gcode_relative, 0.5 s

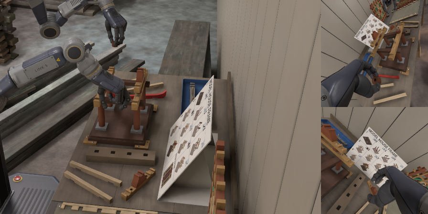R 539 -255 249, 0 0 -100, 99 14 0, 38, tips 15 21 125, 24 73 125, 6 73 125, -10 40 66, -22 39 59. L 439 257 253, 0 0 -100, -76 65 0, 17, tips 15 -31 124, 23 -63 125, 6 -64 125, -10 -43 56, -22 -42 51. Base. Camera 811 -1498 1026, -8 85 -52, 99 11 3

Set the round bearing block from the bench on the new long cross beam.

T1 G91 G1 X55.8 Y-79.7 Z-61.6 A0.2 B0.1 C-19.9 S37.6
T2 G91 G1 X6.3 Y-118.1 Z6.0 A0.2 B-0.1 C-2.7 S2.4
